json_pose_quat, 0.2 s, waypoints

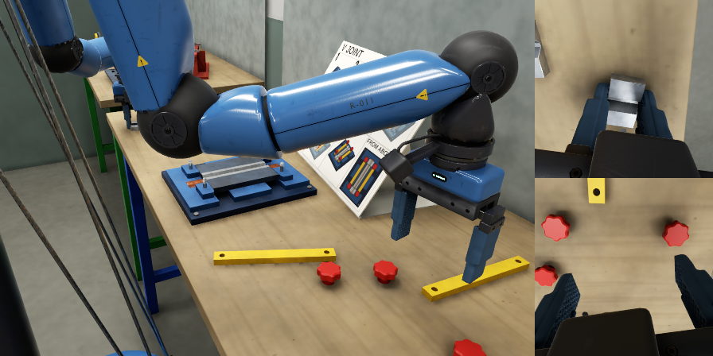R 374 -483 981, 0 0 -100, 0 -100 0, 94. L 343 493 864, 0 0 -100, -90 45 0, 30. Base. Camera -58 -713 1303, 53 72 -45, 81 -59 1
{"right": {"position": [0.374, -0.483, 0.981], "rotation": [0.000, -1.000, 0.001, 0.000], "gripper": 0.094}, "left": {"position": [0.343, 0.493, 0.864], "rotation": [0.001, -0.526, 0.850, 0.000], "gripper": 0.030}, "base": [0.000, 0.000, 0.000]}

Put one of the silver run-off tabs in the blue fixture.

{"left": {"position": [0.344, 0.493, 0.867], "rotation": [0.001, -0.527, 0.850, 0.000], "gripper": 0.000}}
